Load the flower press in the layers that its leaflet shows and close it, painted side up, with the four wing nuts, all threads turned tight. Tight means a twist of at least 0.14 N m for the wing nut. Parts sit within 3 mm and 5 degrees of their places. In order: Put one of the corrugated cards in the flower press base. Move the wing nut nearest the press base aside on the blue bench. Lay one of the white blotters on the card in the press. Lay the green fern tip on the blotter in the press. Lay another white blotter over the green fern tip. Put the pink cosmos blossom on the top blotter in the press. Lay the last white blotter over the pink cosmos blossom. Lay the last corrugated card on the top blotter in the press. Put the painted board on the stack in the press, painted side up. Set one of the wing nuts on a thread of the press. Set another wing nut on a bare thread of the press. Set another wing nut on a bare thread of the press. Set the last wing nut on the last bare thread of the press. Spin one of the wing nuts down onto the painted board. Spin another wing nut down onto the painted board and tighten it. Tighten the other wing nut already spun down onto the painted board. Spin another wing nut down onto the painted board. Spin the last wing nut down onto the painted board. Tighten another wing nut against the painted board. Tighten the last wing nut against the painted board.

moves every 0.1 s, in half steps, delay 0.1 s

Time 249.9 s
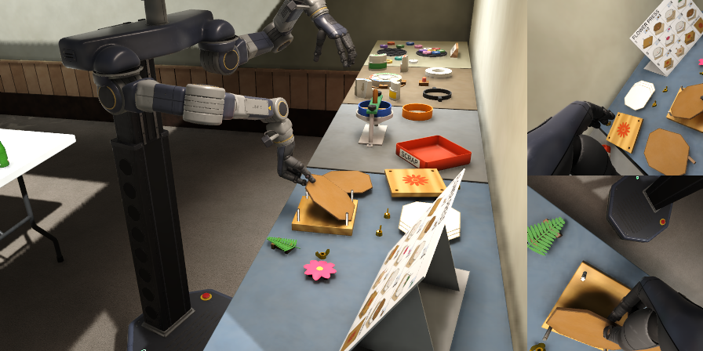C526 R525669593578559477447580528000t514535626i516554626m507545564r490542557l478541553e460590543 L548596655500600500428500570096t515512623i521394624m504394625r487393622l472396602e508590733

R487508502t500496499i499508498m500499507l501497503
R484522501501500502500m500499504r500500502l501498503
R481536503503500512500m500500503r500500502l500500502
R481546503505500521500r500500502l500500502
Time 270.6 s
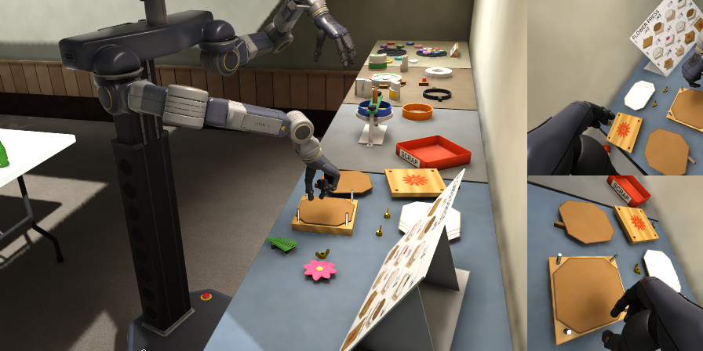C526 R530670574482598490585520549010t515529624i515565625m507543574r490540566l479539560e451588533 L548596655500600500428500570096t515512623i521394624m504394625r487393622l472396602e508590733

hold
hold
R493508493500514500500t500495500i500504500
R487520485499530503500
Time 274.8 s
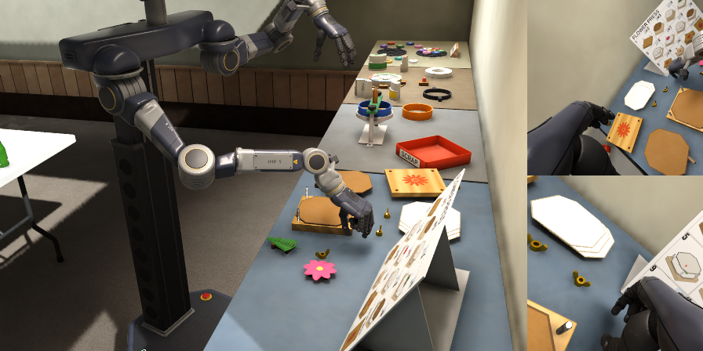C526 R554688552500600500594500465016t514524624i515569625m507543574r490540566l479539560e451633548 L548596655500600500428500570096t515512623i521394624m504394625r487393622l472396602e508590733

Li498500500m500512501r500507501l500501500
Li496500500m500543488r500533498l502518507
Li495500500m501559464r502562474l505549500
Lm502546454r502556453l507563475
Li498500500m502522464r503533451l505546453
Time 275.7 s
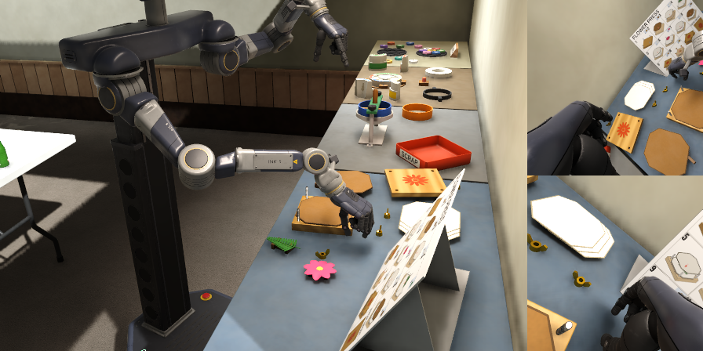C526 R554688552500600500594500465016t514524624i515569625m507543574r490540566l479539560e451632548 L548596655500600500428500570071t515512623i516395624m506457577r490460570l478462563e508590733

R460486484 L506530477500496500500t500488501i499511501
R436476473 L512554458500492500500t500487501i500512501l500499498
R416468465 L520570443500490500500t500487500i500513500
R405466460 L523580438500488500500t500487500i500513500r500500499e530522470
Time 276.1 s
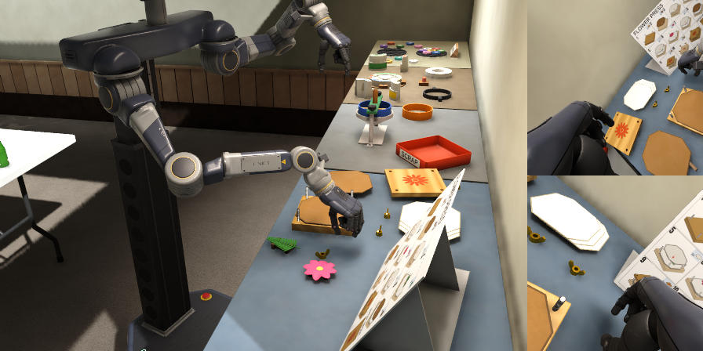C526 R545684548501600500594499465016t514524624i515569625m507543574r490540566l479539560e444636543 L551604649500600500425500567053t515500624i515407625m506456574r490460567l479461560e510592731

R401464461 L523584438501488497500t500487500i500513500e531522464
R401464461 L523584438501486497500t500487500i500513500e533526463
R401464461 L525582437499486498500t500489500i500512500e536526454
R401464461 L526584439499488498500t500490500i500507500e533528453
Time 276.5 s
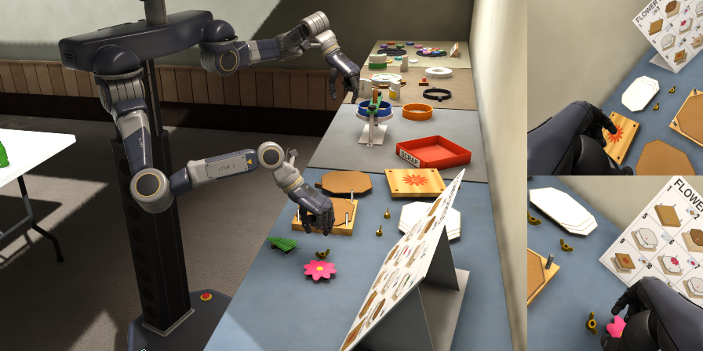C526 R524677539501600500594499465016t514524624i515569625m507543574r490540566l479539560e425641535 L557623635500600500419500559030t515485624i515423625m506456574r490460566l479461560e517598724

R403462460 L526584439500488500500t500493500i500505500
R403462460 L525584437500486500500t500499500i500504500
R403464460 L525584437499486498500t501487497i502518496m500500498r500500498l500500498
R404466461 L526582439499488498500t500498500i500503500m500500501r499500500l500501500e525534437
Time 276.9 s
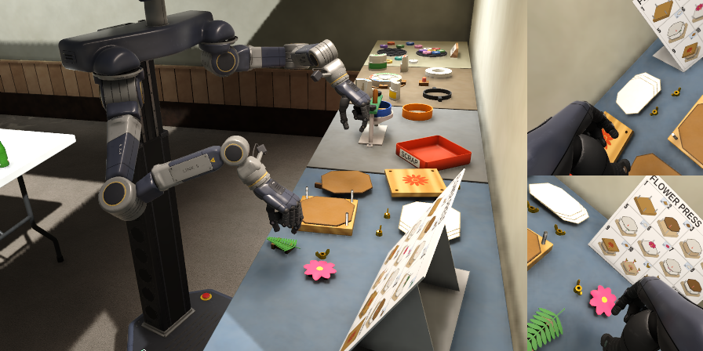C526 R503669531501600500594499465016t514524624i515569625m507543574r490540566l479539560e407645533 L563641621499600500414499551019t515477624i515430625m506456574r490460566l479461560e524604713

R405466463 L526582439499488498500t501485497i502513497m500500499r500500498l500500499e521534435
R417470467 L526584439499486498500t500505501i499492502m500500501r500500501l500500501e519534432
R440478476 L526586439499486498500
R464486486 L529584439499486498500t499508502m500500501
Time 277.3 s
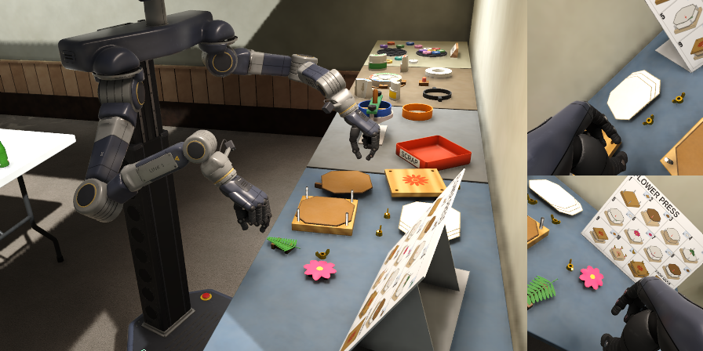C526 R485662523501600500594499465016t514524624i515569625m507543574r490540566l479539560e391646535 L569660608499600500410500543007t516470623i516437624m506456574r490460565l478461559e529612699

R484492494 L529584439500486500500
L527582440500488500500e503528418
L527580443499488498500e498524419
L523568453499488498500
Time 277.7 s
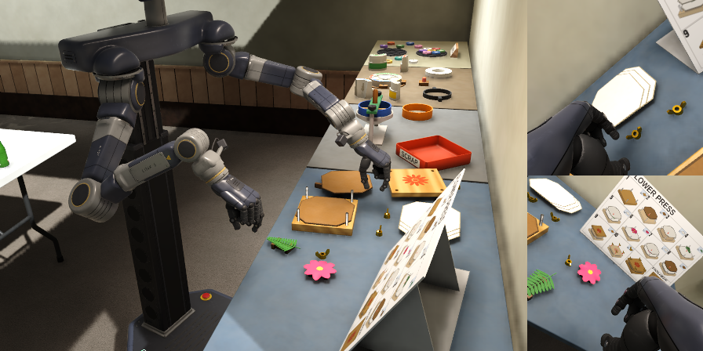C526 R482661522500600500594500465016t514524624i515569625m507543574r490540566l479539560e388646535 L575678594499600500406499535016t515476625i516432625m506456574r490460566l478461560e530619682

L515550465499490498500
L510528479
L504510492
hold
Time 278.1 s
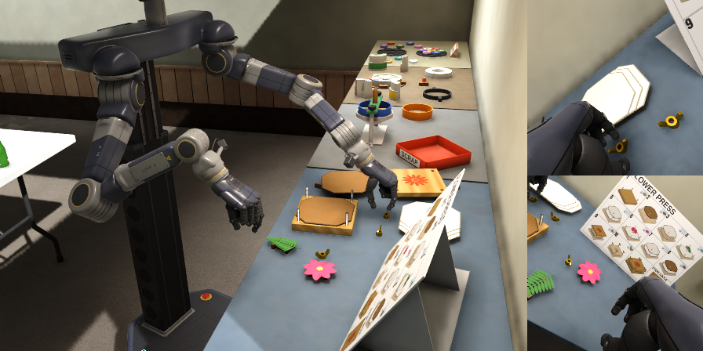C526 R482661521500600500594500465016t514524624i515569625m507543574r490540566l479539560e388646535 L578688587500600500405500530016t515476625i516431625m506456574r490460566l478461560e529623670

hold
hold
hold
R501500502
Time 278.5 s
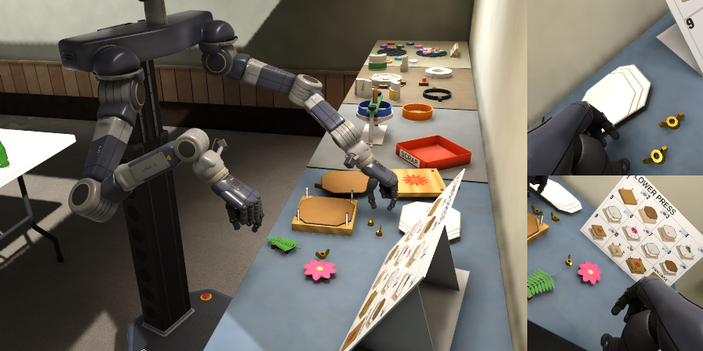C526 R482661522500600500594500465016t514524624i515569625m507543574r490540566l479539560e388646535 L578688587500600500405500530016t515476625i516431625m506456574r490460566l478461560e529624670

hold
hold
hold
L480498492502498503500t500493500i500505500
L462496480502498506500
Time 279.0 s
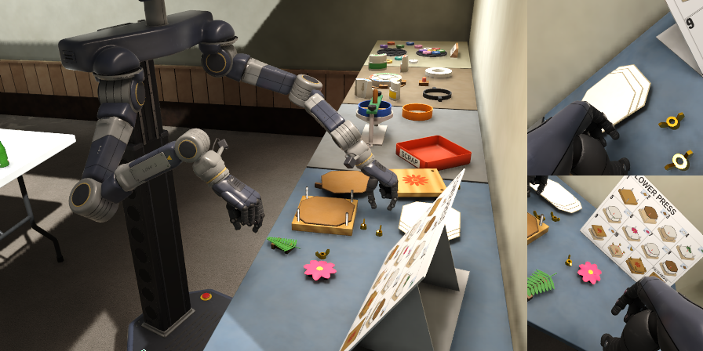C526 R482661522500600500594500465016t514524624i515569625m507543574r490540566l479539560e388646535 L578688587500600500405500530016t515476625i516431625m506456574r490460566l478461560e529624670

L447494471503496508500i500505500
L443496469504496509500t500496499i500504499e498494468
L452496475503496508500t501488497i501511497m500500498r500500498l501500498e499492470
L468496485502498506500t500496499i500504499m500500499r500500499l501500500
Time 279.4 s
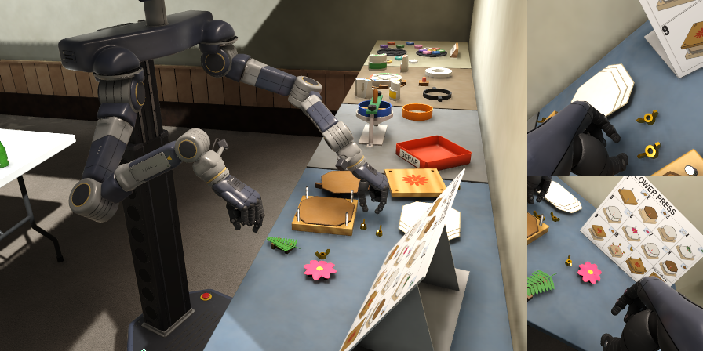C526 R482661522500600500594500465016t514524624i515569625m507543574r490540566l479539560e388646535 L568687581494600502404494527007t515469625i516437625m506456574r490460566l478461560e528623665

L484496494t501492498i501508498m500500498r500500498l500500498
Lt499506502i499495502m500500501r500500501l500500501
Lt499506501
hold
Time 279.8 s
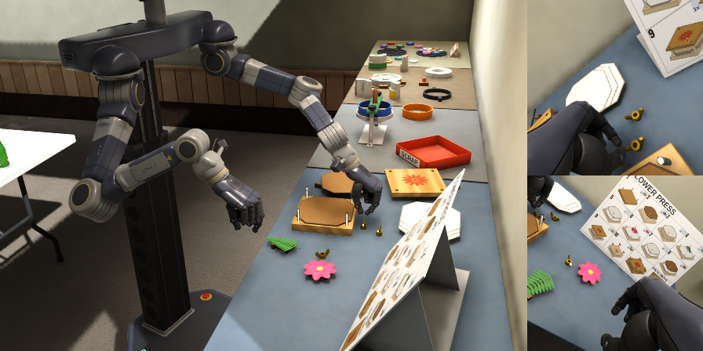C526 R482661522500600500594500465016t514524624i515569625m507543574r490540566l479539560e388646535 L564687579492600503404491526000t516461623i516444624m506456573r490460565l479461558e528623662

L499502503
L501516502
L503530501
L503532501
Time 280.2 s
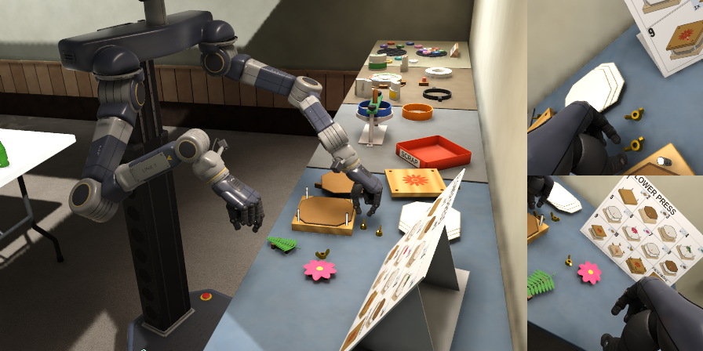C526 R482661522500600500594500465016t514524624i515569625m507543574r490540566l479539560e388646535 L564688579491600503404491526005t515468624i515439626m506456574r490460566l479461559e528624662

L498526501
L498514501
hold
hold
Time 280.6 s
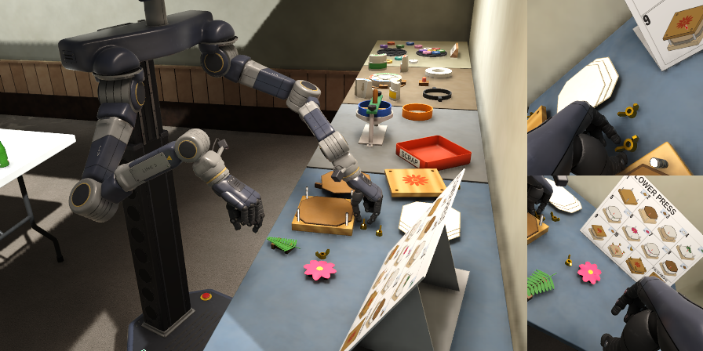C526 R482661522500600500594500465016t514524624i515569625m507543574r490540566l479539560e388646535 L565694579491600503404491526005t515468624i515439626m506456574r490460566l479461559e526626661

L498498504
hold
Lt500497500i500504500
Lt500496500i500505500
Li501506500
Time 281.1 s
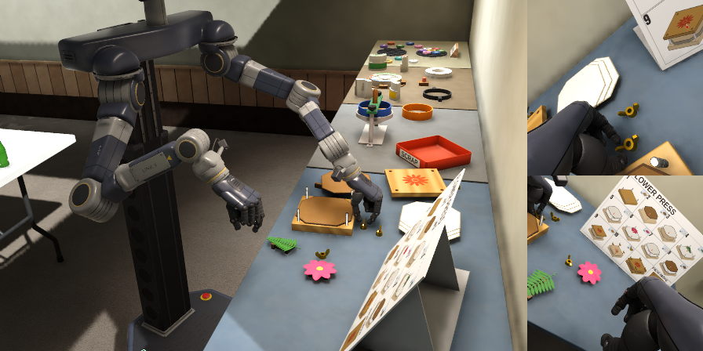C526 R482661522500600500594500465016t514524624i515569625m507543574r490540566l479539560e388646535 L565694579492600503404491526005t515468624i515439626m506456574r490460566l479461559e526626661

Lt500496500i501506500
Li501506500
Lt500497500
Lt501500500
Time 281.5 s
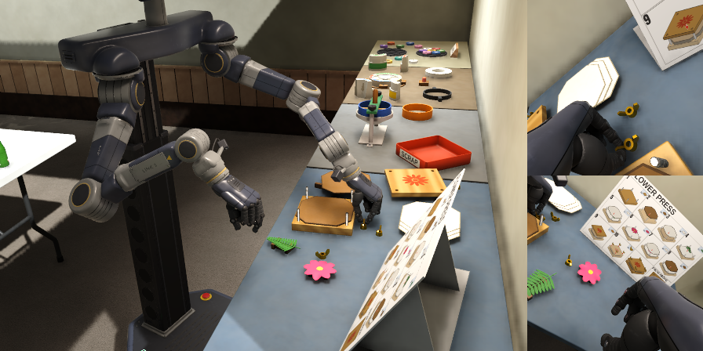C526 R482661522500600500594500465016t514524624i515569625m507543574r490540566l479539560e388646535 L564694579492600503404491526000t515463624i516446626m506456574r490460566l479461559e526626661

Lt501496499i501506498
Lt501491497i501510496m500500497r500500497l500500497
Lt501488496i502511496l501500497
L499496503m500500497r500500497
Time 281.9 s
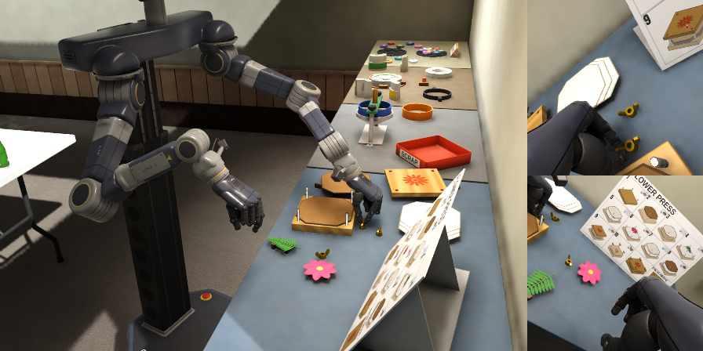C526 R482661522500600500594500465016t514524624i515569625m507543574r490540566l479539560e388646535 L565694579492600503404491526000t515463624i517449625m506456574r490460565l479461559e526626661

L499478503t501488496m500500497r500500497l501499498
L498458501i501511496m500500497r500500497l500500498
L498446497m500500497l500500498e512472499
L493444490t502490497m500500497r500500497l500500498
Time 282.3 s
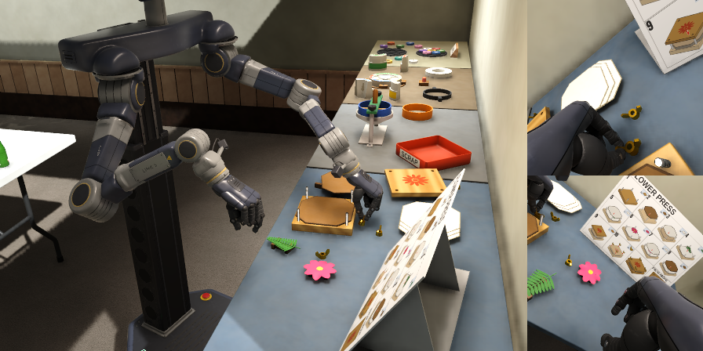C526 R482661522500600500594500465016t514524624i515569625m507543574r490540566l479539560e388646535 L565690579492600503404491526000t515461624i517448626m506456569r490460561l479460555e527625662

L481456462
L468472428m500500497r500499497l500499498
L460486409
L458498405m500500497l500499498e464486404
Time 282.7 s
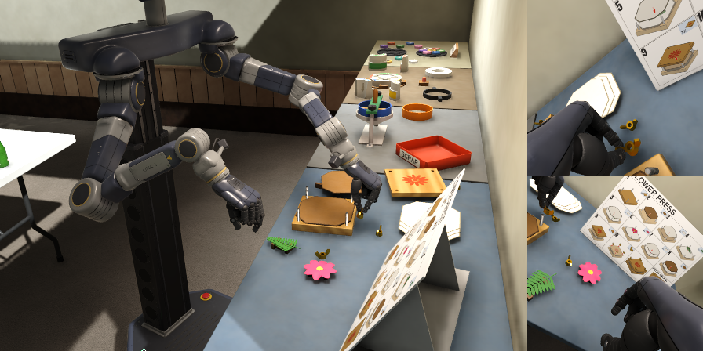C526 R482661522500600500594500465016t514524624i515569625m507543574r490540566l479539560e388646535 L561681570491600502404491526000t514462624i516448626m506456566r490460559l479460553e527620654

L464520423m500499498r499499499e459494419
L477540448e460506438
L488554479e469518461
L498552497r500499499l500499499
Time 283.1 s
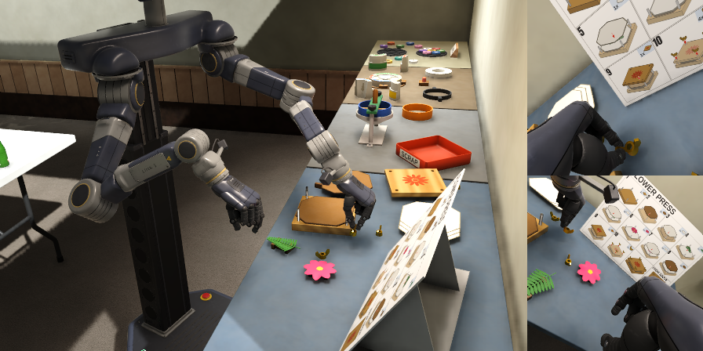C526 R482661521500600500594500465016t514524624i515569625m507543574r490540566l479539560e388646535 L554685553491600503404491526000t515462624i516448626m506455563r490459557l478459551e519619637

L501538504497500499500
L498522504
hold
hold
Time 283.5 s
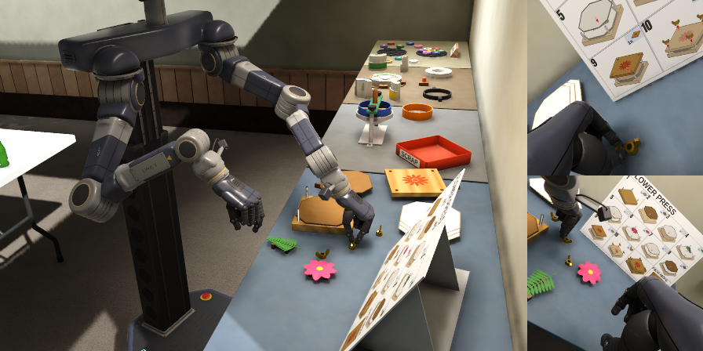C526 R482661522500600500594500465016t514524624i515569625m507543574r490540566l479539560e388646535 L554694552491600502404491526000t515462624i516448626m506455563r490458556l478458551e516622634

L499498503
hold
Lt502492498i502509497r500499500
Lt501497499i501503499r500499500
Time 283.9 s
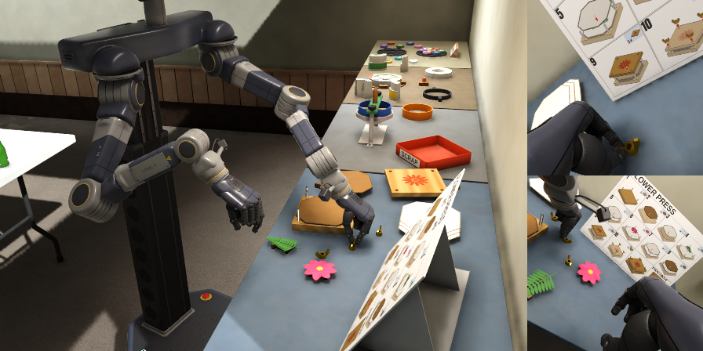C526 R482661522500600500594500465016t514524624i515569625m507543574r490540566l479539560e388646535 L554694552492600502404491526000t514462624i516448626m506455563r490458556l478458551e516623634

Lt500501500i500499500r500501500
Lt500502500i499498500r500501500
Lt500503500i499497500
Lt500504500i499496500
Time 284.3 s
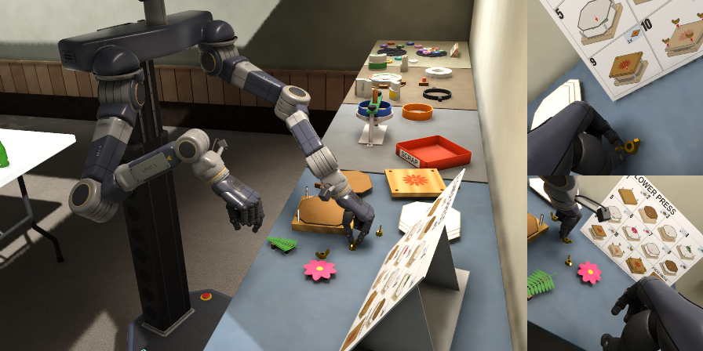C526 R482661522500600500594500465016t514524624i515569625m507543574r490540566l479539560e388646535 L554694552491600502404491526000t514464624i517447626m506455563r490458556l478458551e516623634

Lt500507500i499491500m500500502r500500503l500502503
Lt500504500m500501507r500501503l500501503
Lm500500506r500501507l501502506
Lt501499500i500498500m500500503l501501503
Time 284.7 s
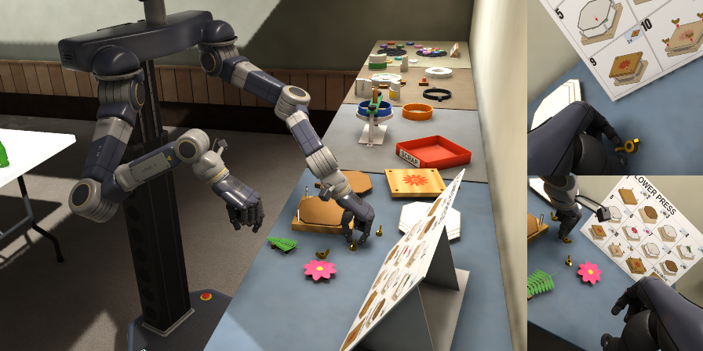C526 R482661522500600500594500465016t514524624i515569625m507543574r490540566l479539560e388646535 L553694552491600502404491526007t514469624i516440626m506456566r490458558l478460553e516623634

Lm500501504l500500502
Lm500501504r500501503l501501503
Lm500501504r500500502
Lm500500502r500500502l501501503
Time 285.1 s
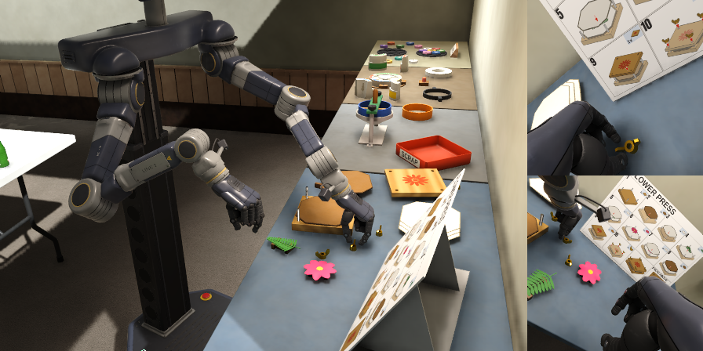C526 R482661522500600500594500465016t514524624i515569625m507543574r490540566l479539560e388646535 L554694552491600502404491526006t515469624i516437626m506457572r490459564l478460556e516623634

Lm500500502
Lr500500501
L499494503
L499474503
L498454504
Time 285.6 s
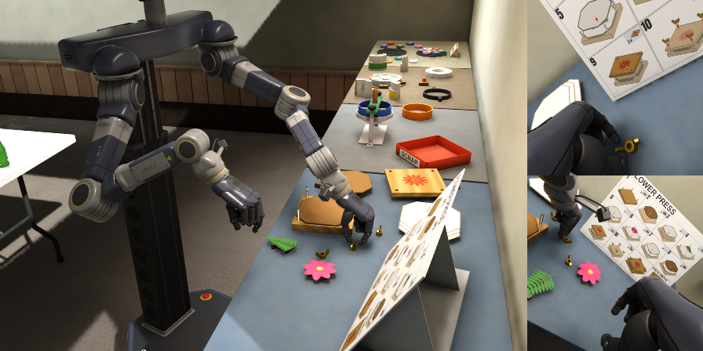C526 R482661522500600500594500465016t514524624i515569625m507543574r490540566l479539560e388646535 L554694552491600502404491526006t515468624i516437626m506457575r490460566l479461559e516622634

L499452506
L499462503
L499478503
hold
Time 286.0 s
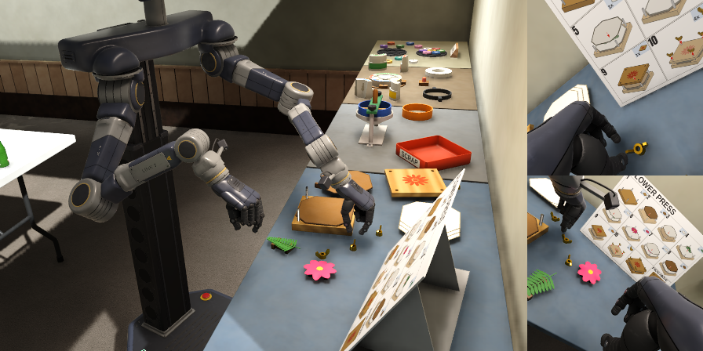C526 R482661522500600500594500465016t514524624i515569625m507543574r490540566l479539560e388646535 L554685552492600502404491526006t515468624i516437626m506457575r490460566l479461559e519619636

hold
hold
L499472506500504500500
L500448510501510502500e519474514
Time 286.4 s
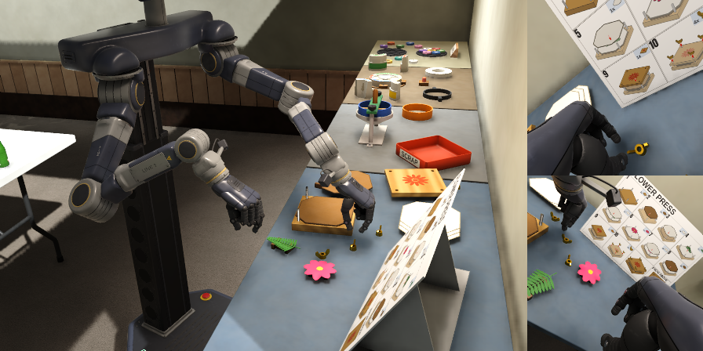C526 R482661521500600500594500465016t514524624i515569625m507543574r490540566l479539560e388646535 L553684552491600502404491527006t515468624i516437626m506457575r490460566l479461559e519619636

L504450524503528508500
L507466536506546513500
L509478542507554514500
L508484540508556512500
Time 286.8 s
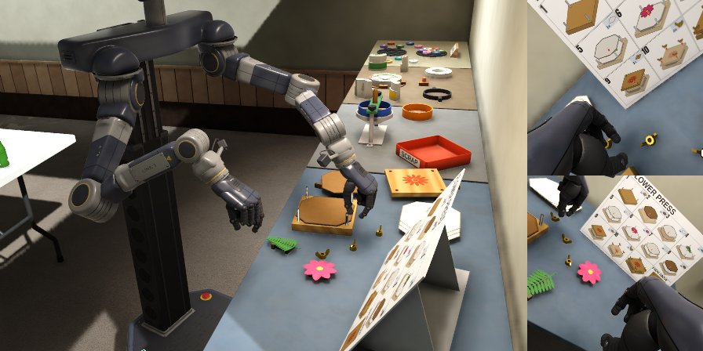C526 R482661522500600500594500465016t514524624i515569625m507543574r490540566l479539560e388646535 L554674558487599508414484549006t515468624i516437626m506457575r490460566l479461559e524616644

L505488540510556510500
L504490541510556510500
L505490540511556509500e508490512
L505492540513556508500e505486504
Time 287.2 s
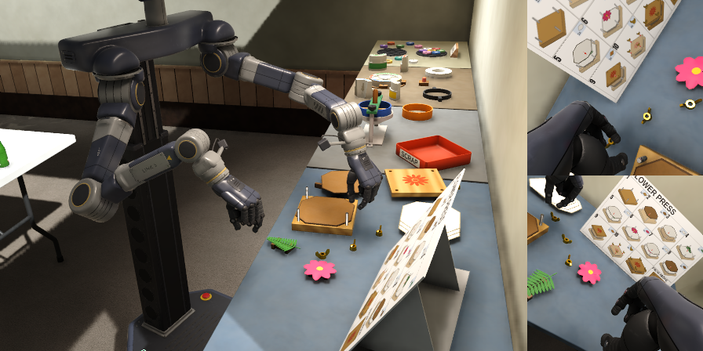C526 R482661522500600500594500465016t514524624i515569625m507543574r490540566l479539560e388646535 L556672566485596521443474578006t515468624i516437626m506457575r490460566l479461559e528616652

L505492540514556507500
L505492540515556504500
L506492537514558503500
L506494534516556502500
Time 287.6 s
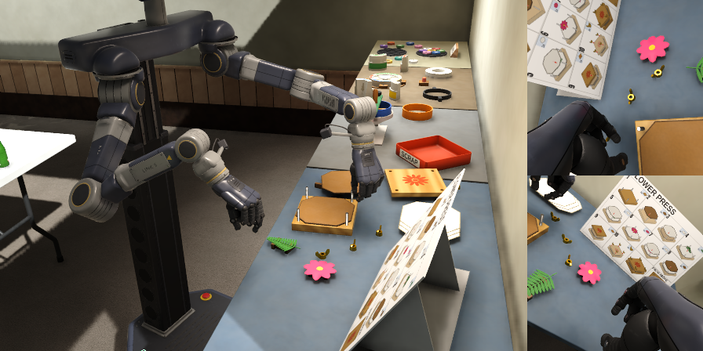C526 R482661522500600500594500465016t514524624i515569625m507543574r490540566l479539560e388646535 L558670575493593536481463591006t515468624i516437626m506457575r490460566l479461559e528613652

L508494533514556500500
L511496534516556499500
L514498532515556497500
L516498528514556495500
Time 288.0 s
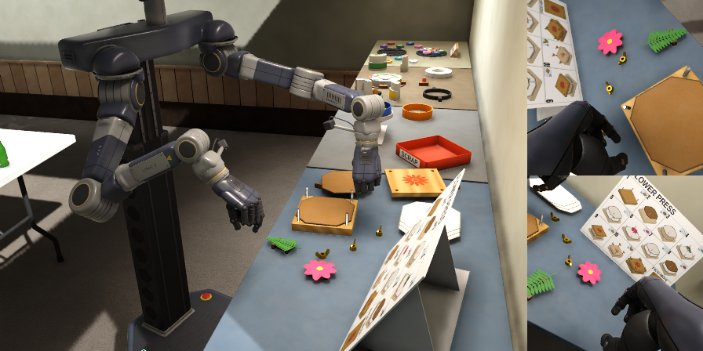C526 R482661522500600500594500465016t514524624i515569625m507543574r490540566l479539560e388646535 L561669582510588546519452586006t515468624i516437626m506457575r490460566l479461559e528611649

L519498528514556493500e498482482
L521500527514556493500
L524500525513556491500
L526500524510556490500
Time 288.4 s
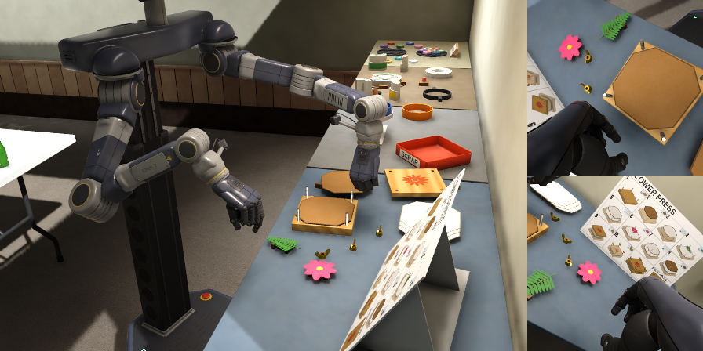C526 R482661522500600500594500465016t514524624i515569625m507543574r490540566l479539560e388646535 L566669587534582546549443566006t515468624i516437626m506457575r490460566l479461559e527608646

L529502521509556489500
L532504522508556487500
L532504519508556487500
L533504521507556486500e510498525
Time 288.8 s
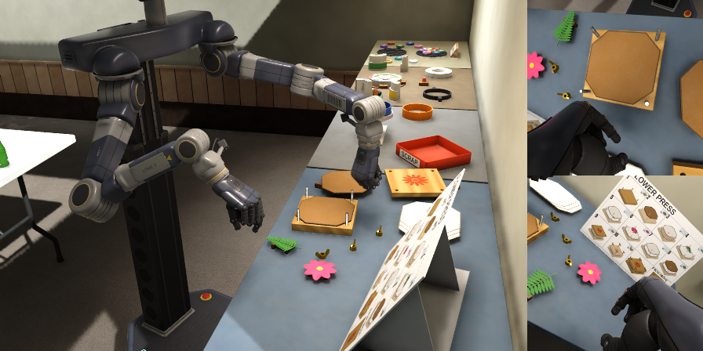C526 R482661522500600500594500465016t514524624i515569625m507543574r490540566l479539560e388646535 L574670591558575532565434537006t515468624i516437626m506457575r490460566l479461559e528608648

L533504521504556485500e514496534
L535504522503554486500
L535506522503554486500
L535506522500556486500
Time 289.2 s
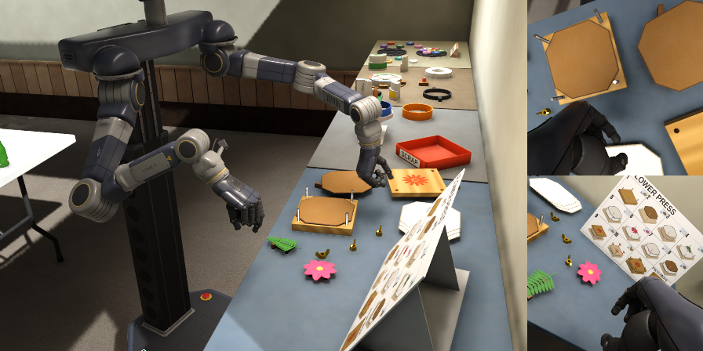C526 R482661522500600500594500465016t514524624i515569625m507543574r490540566l479539560e388646535 L583671594574567506567426506006t515468624i516437626m506457575r490460566l479461559e531608656

L535510522498554487500
L533512521498548487500
L522518514498534489500
L508524509498518497500
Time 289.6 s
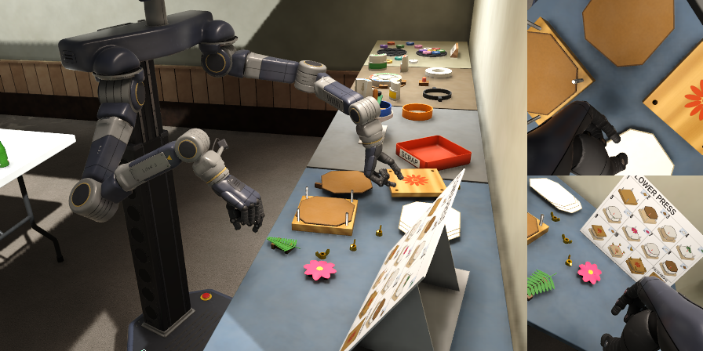C526 R482661522500600500594500465016t514524624i515569625m507543574r490540566l479539560e388646535 L590673597577559477557419483006t515468624i516437626m506457575r490460566l479461559e532611667

L502516503499506498500
L498504501
hold
hold
